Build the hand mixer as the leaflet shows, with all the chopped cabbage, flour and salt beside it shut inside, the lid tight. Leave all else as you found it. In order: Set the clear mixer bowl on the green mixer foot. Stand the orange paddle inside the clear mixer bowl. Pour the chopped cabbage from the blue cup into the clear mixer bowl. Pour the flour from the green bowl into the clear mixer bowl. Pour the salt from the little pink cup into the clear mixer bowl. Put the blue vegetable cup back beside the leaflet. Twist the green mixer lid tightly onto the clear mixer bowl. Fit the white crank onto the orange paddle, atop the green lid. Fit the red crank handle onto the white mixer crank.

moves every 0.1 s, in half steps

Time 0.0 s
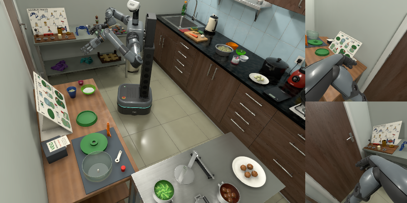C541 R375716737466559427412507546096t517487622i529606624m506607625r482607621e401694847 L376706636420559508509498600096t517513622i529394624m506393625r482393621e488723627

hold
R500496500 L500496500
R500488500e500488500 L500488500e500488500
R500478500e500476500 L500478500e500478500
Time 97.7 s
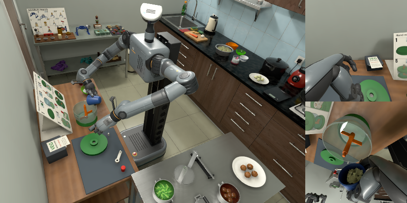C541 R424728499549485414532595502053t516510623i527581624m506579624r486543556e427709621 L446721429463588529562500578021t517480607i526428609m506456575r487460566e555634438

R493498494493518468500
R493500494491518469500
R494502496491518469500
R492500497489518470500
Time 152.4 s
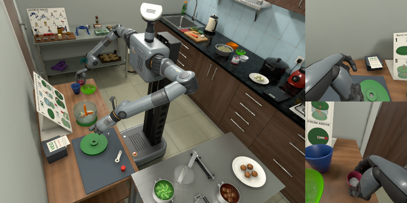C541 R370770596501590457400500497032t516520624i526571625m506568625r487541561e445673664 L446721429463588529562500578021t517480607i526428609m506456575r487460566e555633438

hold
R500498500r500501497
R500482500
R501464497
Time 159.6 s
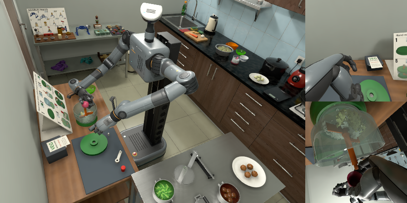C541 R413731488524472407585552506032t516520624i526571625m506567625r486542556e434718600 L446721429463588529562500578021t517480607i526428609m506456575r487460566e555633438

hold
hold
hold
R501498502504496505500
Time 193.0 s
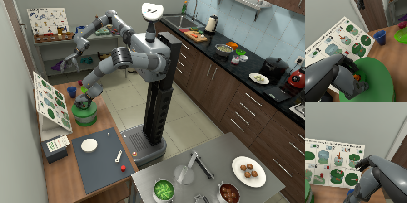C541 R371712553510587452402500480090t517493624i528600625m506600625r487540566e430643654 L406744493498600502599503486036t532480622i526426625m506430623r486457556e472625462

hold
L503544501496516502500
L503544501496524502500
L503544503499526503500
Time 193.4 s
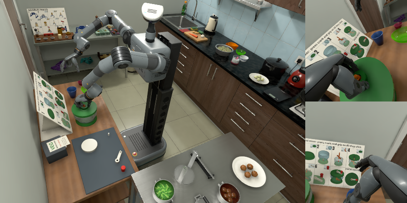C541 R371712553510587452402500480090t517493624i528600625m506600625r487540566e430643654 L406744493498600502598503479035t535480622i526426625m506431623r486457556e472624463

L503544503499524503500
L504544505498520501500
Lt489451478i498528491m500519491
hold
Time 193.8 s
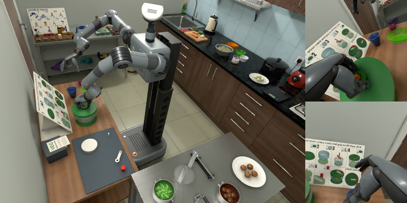C541 R371712553510587452402500480090t517493624i528600625m506600625r487540566e430643654 L405744493497600502596503473034t537479621i526426625m506432623r486457556e472624463

hold
hold
hold
hold
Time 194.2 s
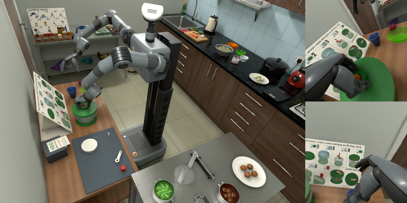C541 R371712553510587452402500480090t517493624i528600625m506600625r487540566e430643654 L405744493497600502596503473034t537479621i526426625m506432623r486457556e472624463

L506536504498508501500t491456484i498523494m500515494
L503528503498506501500t497483497i499509499m500506498
L503522501498504501500t500501500i500500501m500499500
L502514499t500502500i500499500
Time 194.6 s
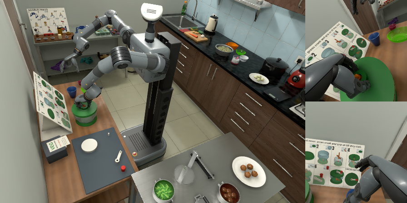C541 R371713553510587452402500480090t517493624i528600625m506600625r487540566e430643654 L405744492497600502596503472036t539481621i526425625m506432623r486457556e472624463

L501510502500502500500t499502500i500498500m500498500
R497502499 L502506499500500500500t499502500i500498500m500497500
Lt497506500i500495500m500494500r500500501
R499500498 Lt488512502i501488500m500486501r500501505
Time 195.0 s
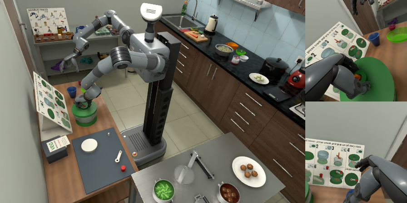C541 R370713553510587452402500480090t517493624i528600625m506600625r487540566e430643655 L405744493497600502596503472042t538483621i526422625m506427623r486457557e472624462

Lt486515502i501485499
Lt479514502i501490499r500501505
L502508490t480513501i500499500r500501505
Lt483508500i499505500r500501505
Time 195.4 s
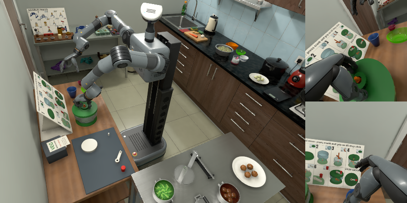C541 R370712553510587452402500480090t517493624i528600625m506600625r487540566e430643655 L406744493498600502596503472065t520494623i527411624m506416624r487459564e472623463

Lt483504499i499506500r500501504
Lt485502499i500504500
R499502498 Lt489499499
Lt495497500
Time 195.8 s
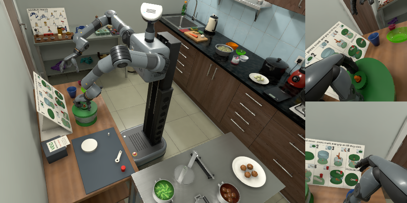C541 R370713553510587452402500480090t517493624i528600625m506600625r487540566e430643654 L406744493498600502596502473065t508497623i527416624m506416624r487460566e472623463

R499502498 Lt499496500
L498508496t501495500
Lt502494500
R497502499 Lt504493501
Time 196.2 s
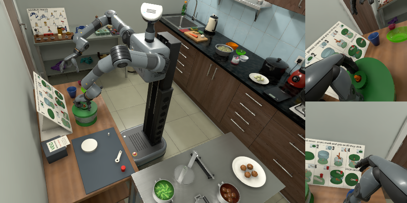C541 R371713553510587452402500480090t517493624i528600625m506600625r487540566e430643654 L406744493498600502596502473064t509496622i527416624m506416624r487460566e472623464

L497506497t505491501
L497504499t507494501i500503500m500502500
L497488499t506490501i499509501m500508501
L500470500t506487500i499511500m500510500
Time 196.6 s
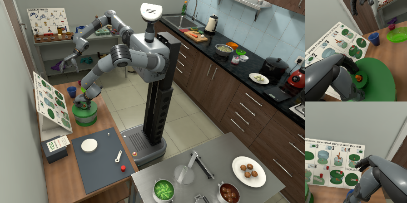C541 R370713552510587452402500480090t517493624i528600625m506600625r487540566e430643654 L406742492498600502596502472052t515490624i526421625m506421625r487460566e472622464

L506450493502492504500t503488500i500505500m500505500
L513442486501484502500t501500500i500501500
L522458475501474502500t501489499i499507499m500507499r500500499
L528482469501468502500t500499500i500502500m500502500r500500501
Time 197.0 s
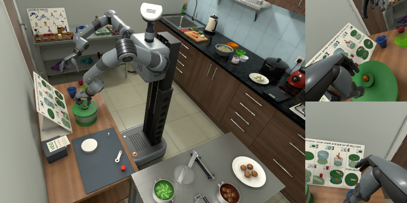C541 R370713553510587452402500480090t517493624i528600625m506600625r487540566e430643654 L409732489496600502599504487036t517480623i526428624m506428624r487460566e479614463

L529496466501466502500t500497500i500502500m500501500r500500501
L528500464501464502500i500498500
L530502463501464502500i500499500
L531506465501466502500
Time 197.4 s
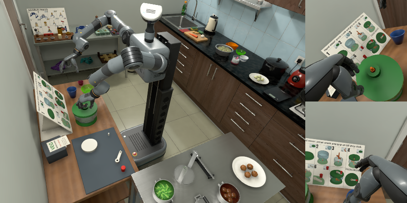C541 R370713552510587452402500480090t517493624i528600625m506600625r487540566e430643654 L415733481494600501599506514037t517480623i526427624m506427624r487460567e487616452

L530508468501466502500
L530508468500464500500
L531510465500464500500
L529510466501466502500
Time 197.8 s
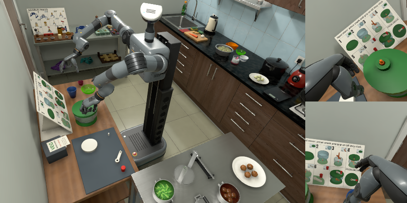C541 R370713553510587452402500480090t517493624i528600625m506600625r487540566e430643654 L422734473492600500592507540037t517480623i526427624m506427624r487460567e492620447

L529510466501466502500e511510489
L531510465501464502500
L532512467500464500500
L529512466500466500500
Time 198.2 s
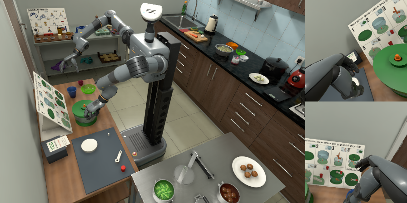C541 R370713553510587452402500480090t517493624i528600625m506600625r487540566e430643654 L429737466491600499578508563037t517480623i526427624m506427624r487460567e494622444

L529512466499466503500
L529514466499464503500
L529514466501464502500
L529512466501466502500
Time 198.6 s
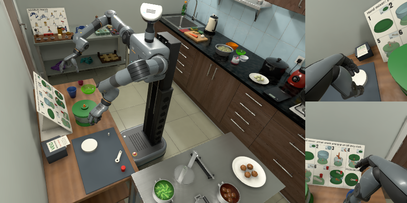C541 R370713553510587452402500480090t517493624i528600625m506600625r487540566e430643654 L435739458489599496558509581037t517480623i526427624m506427624r487460567e496626441

L530512468500466500500
L530514468500464500500
L529514466501464502500
L527512467501464502500
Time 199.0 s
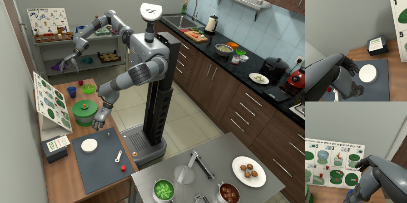C541 R370713553510587452402500480090t517493624i528600625m506600625r487540566e430643654 L441742451489599494534509594037t517480623i526427624m506427624r487460567e498629439

L527514467501464502500
L529514466501466502500
L530514468501466502500
L530514468500464500500
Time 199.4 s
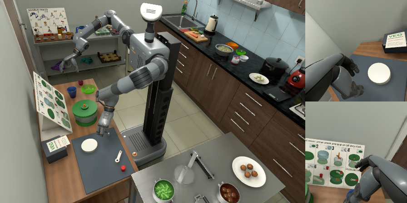C541 R370713553510587452402500480090t517493624i528600625m506600625r487540566e430643654 L448745443490599492508509599037t517480623i526427624m506427624r487460567e499633437

L528514469500464500500e504510494
L527514467501466502500e505510496
L527514467501466502500
L529514466501464502500
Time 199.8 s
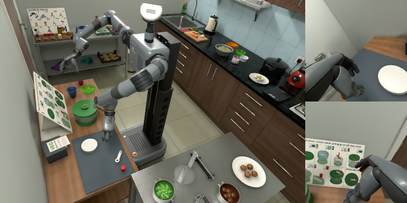C541 R370713553510587452402500480090t517493624i528600625m506600625r487540566e430643654 L454748436491599490481509598037t517480623i526427624m506427624r487460567e501635436

L529514466501464502500
L527514467501466502500
L527514467501466502500
L528514469501466502500
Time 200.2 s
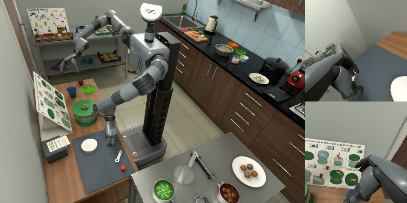C541 R370713553510587452402500480090t517493624i528600625m506600625r487540566e430643654 L460751428492599488456507589037t517480623i526427624m506427624r487460567e503639434

L530514468501464502500
L529516466501464502500
L527516467501466502500
L527514467501466502500
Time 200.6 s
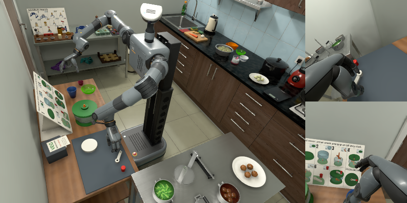C541 R370713553510587452402500480090t517493624i528600625m506600625r487540566e430643654 L466755421494599486433506574037t517480623i526427624m506427624r487460567e506642433

L527514467503464501500
L527514467501464502500
L527514467501466502500
L524512470501470502500
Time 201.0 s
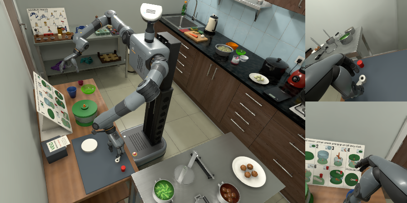C541 R370713553510587452402500480090t517493624i528600625m506600625r487540566e430643654 L472758414496599486416505554037t517480623i526427624m506427624r487460567e509646432

L519508477501476502500
L515506483501482502500
hold
L502502499500498500500
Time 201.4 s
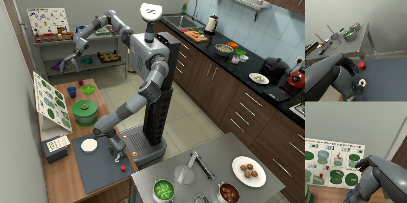C541 R370713553510587452402500480090t517493624i528600625m506600625r487540566e430643654 L475759411497599486411503545037t517480623i526427624m506427624r487460567e511647431

hold
L500500500
L502502499
L504516498
L506530498500498500500
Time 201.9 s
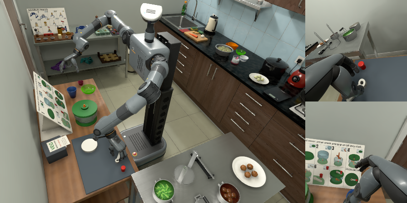C541 R370713553510587452402500480090t517493624i528600625m506600625r487540566e430643654 L475761411497599486411504544037t517480623i526427624m506427624r487460567e510649431

L506536498
L503536497
L501532497
L502528499
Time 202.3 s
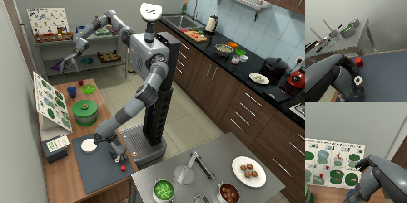C541 R370713553510587452402500480090t517493624i528600625m506600625r487540566e430643654 L476769410497599486410504544037t517480623i526427624m506427624r487460567e508654431

L500516500
hold
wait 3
Lt500497500i500502500m500502500
Lt500495500i500504500m500504500
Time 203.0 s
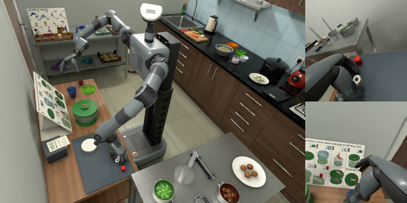C541 R370713553510587452402500480090t517493624i528600625m506600625r487540566e430643654 L476770410497599486410504544036t517479623i526427624m506427624r487460567e507655432

Li500504500m500504500
Lt500496500i500504500m500504500
Lt500496500i500504500m500504500
Li500504500m500504500
